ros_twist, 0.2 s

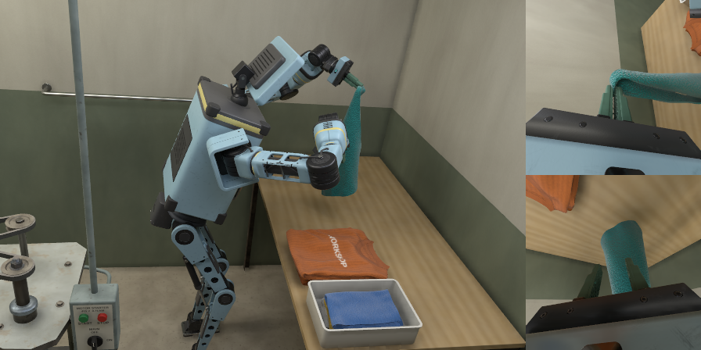R 471 -132 1148, 42 32 -85, -64 77 -4, 42. L 554 -18 1412, 66 -65 -37, -26 27 -93, 4. Base. Camera -276 -1764 1981, 23 85 -47, 97 -21 11

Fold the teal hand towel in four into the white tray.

right_twist: {linear: {x: 0.015, y: 0.069, z: 0.053}, angular: {x: 0.26, y: -0.27, z: -0.19}}
right_gripper: {position: 0.042}
left_twist: {linear: {x: 0.063, y: 0.023, z: -0.012}, angular: {x: 0.00, y: 0.00, z: 0.52}}
left_gripper: {position: 0.000}
cmd_vel: {linear: {x: 0.000, y: 0.000}, angular: {z: 0.00}}
